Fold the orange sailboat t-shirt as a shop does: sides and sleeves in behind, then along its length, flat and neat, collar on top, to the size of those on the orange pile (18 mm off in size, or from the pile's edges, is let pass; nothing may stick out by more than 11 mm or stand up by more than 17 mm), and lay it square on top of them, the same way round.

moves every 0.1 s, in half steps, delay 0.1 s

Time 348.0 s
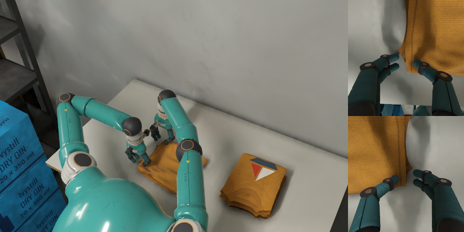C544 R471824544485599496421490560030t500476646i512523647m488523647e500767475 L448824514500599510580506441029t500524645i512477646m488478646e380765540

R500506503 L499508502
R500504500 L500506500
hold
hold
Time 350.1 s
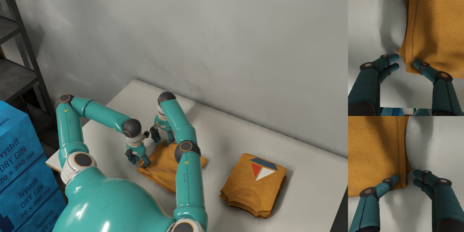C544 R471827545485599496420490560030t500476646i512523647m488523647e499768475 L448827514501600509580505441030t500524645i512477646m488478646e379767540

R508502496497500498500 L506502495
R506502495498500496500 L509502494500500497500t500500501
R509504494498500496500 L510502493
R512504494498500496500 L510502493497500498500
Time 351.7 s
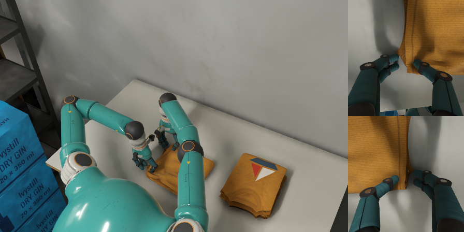C544 R480828538499599486420508559030t500476645i512523647m488523647e501768475 L457828507512599502580491440030t500525646i512477646m488478646e383770542

R510502493495500494500 L510502493495500494500
R509502494496500492500 L509502494496500495500
R509502494497500493500 L509500494498500496500
R506502495496500495500 L508500496497500498500
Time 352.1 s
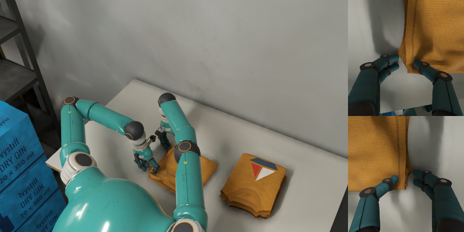C544 R482828537504598483420513559030t500475646i512523647m488523647e499769475 L459828506516599499579486441030t500525646i512477646m488478646e383771542

R507502497 L505502496
L503502500498500499500t500500499
R503502500498500499500
L500500500
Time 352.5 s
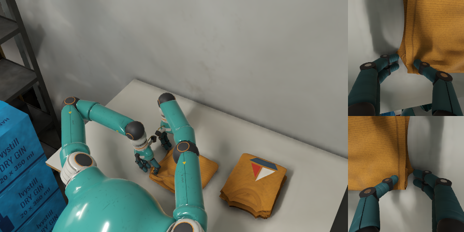C544 R483828537505598482421515559031t500475646i512523647m488523647e497769475 L460828505517598497579484441030t500525645i512477646m488478646e383772542

Rt500499500
Rt500501500
Lt500500501
L500502500
R500504500 Lt500499501
L501504498
R501506498 L503504500
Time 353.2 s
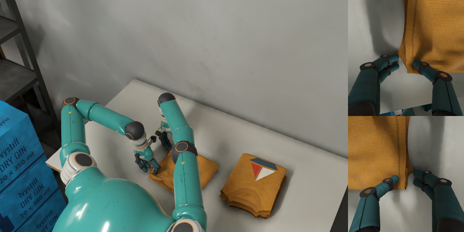C544 R483828537506598481421516559030t500476646i512523647m488523646e496769475 L460828505517598497579484441029t500524646i512477646m488478646e383772542

R501504498500500500500 L502504501
hold
R500506500 Lt500501500
L500504500m500499501
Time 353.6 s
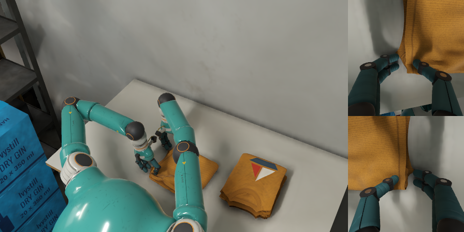C544 R483828536506598482421516559030t500476646i512523647m488523646e497769475 L460829505517598497579484441029t500523646i512477646m488478646e384772542

hold
Rm500501501
Lt500501500m500498501
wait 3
R502504497498500499500t500505500i500494500m500496501 L503506500500500497500t500496500i500504500m500504500
R506506495495500497500 L505506496496500495500t500495500
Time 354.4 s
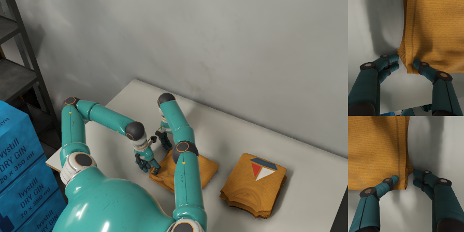C544 R483828537506598482421515559030t500476646i512523647m488523646e497769475 L460829505517598497579484441029t500524645i512478646m488478646e384772542

R509506494493500493500t500505500i500494500m500495500 L509506494495500494500i500504500
R510506493493500493500t500505500i500494500m500496501 L510504493493500493500t500495500i500504500m500504500
R513504489493500493500t500505500i500494500m500496501 L511502491494500491500t500496500i500504500m500504500
R515502489493500493500t500505500i500494500m500496501 L514502490494500491500t500496500i500505500
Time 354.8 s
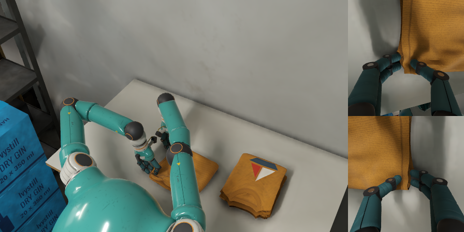C544 R485828535511597477422522558014t500484645i512514647m488515646e492770474 L462829504523597493578477442016t500516645i512483646m488484646e382773541

R514502490493500493500t500505500i500494499m500496500 L514502490495500494500t500496501i500505500m500503501
R513502492495500494500t500505500i500494499m500495500 L513500492496500495500i500505500m500503501
R509500494t500505500i500494500m500495500 L510500493498500496500t500496501i500505500m500504501
R505502496t500505500m500495500 Lt500495500i500505500m500505500
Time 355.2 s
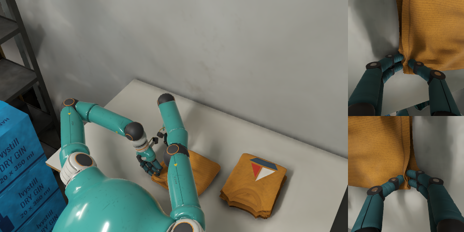C544 R488828533515595474423527557003t500489646i512508647m488511647e489771474 L465828502527596490577473442008t500512646i512487647m488487647e382774541

Rt500505500i500495500m500495500 Lt500494500i500506500m500506500
R501504498t500506500i500494500m500494500 L500504500t500494499i500506499m500507499
Rt500502499i500493499m500494499 Lt500493499i500506499m500507499
R501504498500500500500m500493499 Lt500498499i500506499m500507499
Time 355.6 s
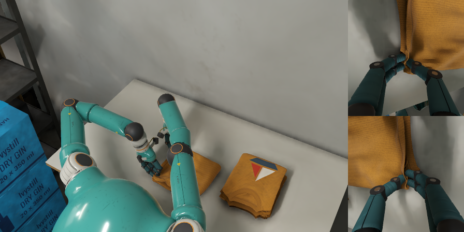C544 R488828533515595474423528557000t500491647i512506648m488507648e493770474 L465828501527596490577472442000t500509647i512492647m488491647e382774541

Rt500508497i500493497m500495498 Lm500507499
Rt500520491i500486493m500487494 Li500507499m500502499
R500504500t500530483i500478487m500480488 Li500507499
R500506500t500533479i500475485m500476486 Lt500487494i500509496m500510496
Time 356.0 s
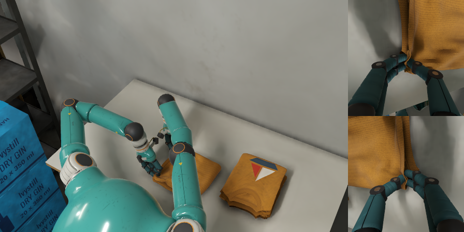C544 R488828532515595474423528557000t500491646i512504648m488505647e494770475 L465828502527596490577472442000t500511647i512494648m488493647e382774541

Ri500475485 Lt500476487i500516490m500519491
Lt500468479i500523485m500525486
Rt500531480 Lt500470481
Li500522487
hold
R502504501
R502500501502500501500 L503498500500500503500
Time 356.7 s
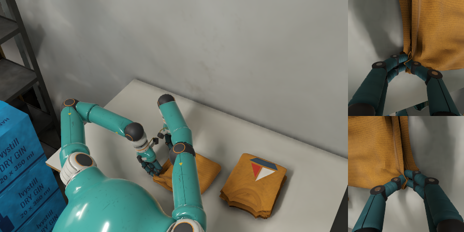C544 R488828532515595474423528557000t500492646i512504647m488505647e494770475 L465829502527596490577472442000t500507645i512496646m488495646e382774541

R502496501502500504500 L503494500502500504500
R503492500504500505500 L503490500504500505500
R501488498505500506500 L501486498503500507500
R503484500505500506500 L501484498503500507500
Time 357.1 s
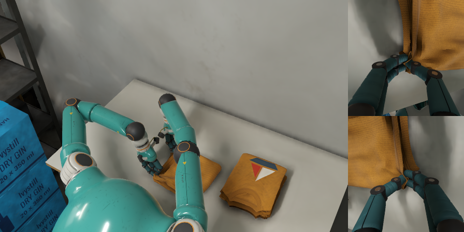C544 R488827532513596476422525558000t500493646i512504647m488505647e502768474 L465827501524597492578476442000t500507645i512496646m488495646e386773542

R503484500504500508500 L504486498505500506500
R501484498504500508500 L504486498505500506500
R504486498505500506500 L501486498504498505500
R504486498505500506500 L501484498504500505500
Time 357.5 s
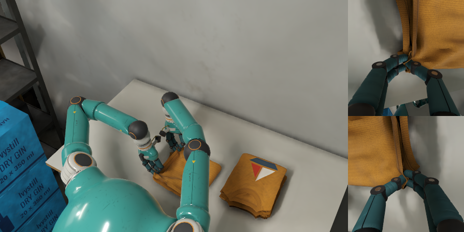C544 R489824532508597479421519558000t500493646i512504647m488505647e508766474 L466824501520598495579481441000t500507645i512496646m488495646e390772543

R501486498504500505500 L501486498503500507500
R501490498502500504500 L503490500503500507500
R501494498 L501494498
R500498500 L501498498502500501500
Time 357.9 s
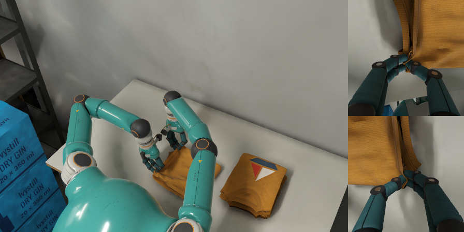C544 R489821532505598482420515559000t500493646i512504647m488505647e514764473 L466821501516599497580485441000t500507645i512496646m488495646e394771544

L500500500
R500500500502500501500
R500500500
hold
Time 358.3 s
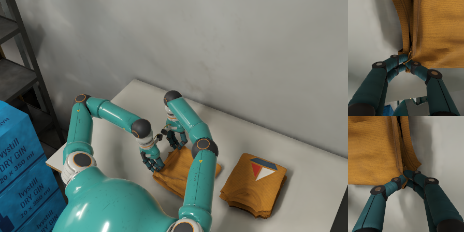C544 R489821532504598483420514559000t500493646i512504647m488505647e514764473 L466821501515599498580486441000t500507645i512496646m488495646e395771544

hold
Rt500527482i500479487m500480488
Rt500509493i500497495m500497496 L500498500
R499500502t500484499i500519499m500519500 L500496500
Rt500474500i500528500m500523500 L500494500
